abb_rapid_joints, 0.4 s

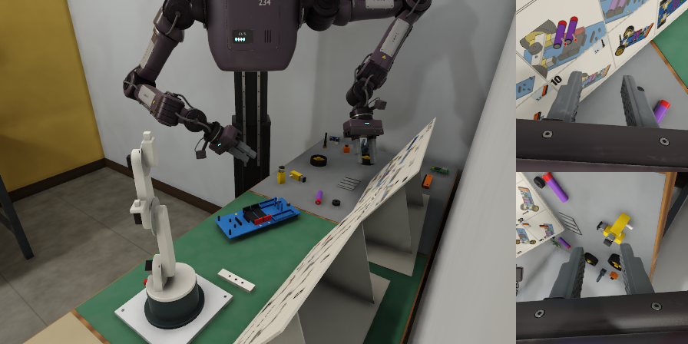R joints -10 37 -22 117 -69 -13 -36, 264 -24 129, -8 77 -63, -60 -54 -59, 34. L joints 31 97 -87 134 1 -38 -79, 350 331 147, 57 2 -82, 17 -98 9, 39. Torso joints 833. Base. Camera 1197 -55 546, -89 6 -45, 7 100 0
T_ROB_R: MoveAbsJ [-10.3,36.9,-22.4,117.0,-68.7,-13.0,-35.9], vmax, fine, tool0;
T_ROB_R: g_MoveTo 34.2;
T_ROB_L: MoveAbsJ [31.4,96.9,-87.4,133.7,1.1,-38.2,-79.4], vmax, fine, tool0;
T_ROB_L: g_MoveTo 38.8;
Set_torso [833.0];
Set_base [0.0,0.0,0.0];

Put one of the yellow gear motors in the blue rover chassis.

T_ROB_R: MoveAbsJ [3.0,23.7,-41.0,98.4,-71.0,-19.9,-9.2], vmax, fine, tool0;
T_ROB_L: MoveAbsJ [31.3,96.8,-87.5,133.6,1.3,-38.1,-79.7], vmax, fine, tool0;
Set_base [0.2,0.1,0.0];
